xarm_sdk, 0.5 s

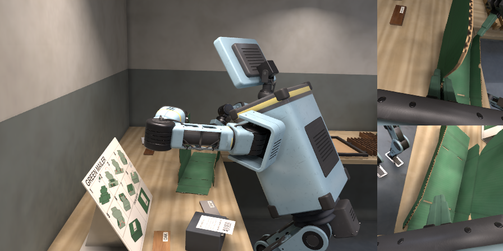R 453 -136 117, -4 63 -77, 43 71 56, 0. L 477 114 181, 31 -60 -74, -89 -45 -1, 3. Base. Camera -368 1242 631, 56 -79 -25, -81 -59 3
right.set_servo_cartesian([452.7, -136.0, 117.1, 144.1, -17.9, 160.9])
right.set_gripper_position(0)
left.set_servo_cartesian([477.0, 113.7, 180.7, -179.2, -42.5, -63.7])
left.set_gripper_position(20)
base.move(0.0, 0.0, 0.0)

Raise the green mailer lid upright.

right.set_servo_cartesian([518.6, -180.1, 122.6, 157.4, -11.7, 180.4])
right.set_gripper_position(1)
left.set_servo_cartesian([476.6, 113.4, 172.7, -180.0, -42.4, -63.1])
left.set_gripper_position(4)
